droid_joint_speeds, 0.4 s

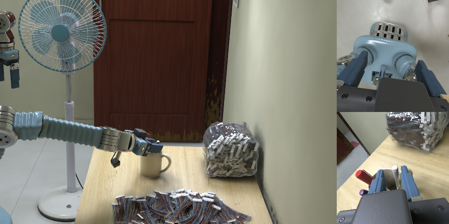R joints 108 13 75 94 44 25 -75, 544 -568 823, 92 -1 -38, -7 -99 -14, 32. L joints -69 20 -20 64 -7 113 48, 312 -22 967, 0 0 -100, 0 -100 0, 94. Torso joints 254. Camera -615 -1696 1571, 69 63 -36, 69 -72 4

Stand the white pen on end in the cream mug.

[0.34, -0.14, 0.21, 0.01, 0.17, 0.16, -0.06, 0.66, 0.00, 0.00, 0.00, 0.00, 0.00, 0.00, 0.00, 0.00, 0.000]
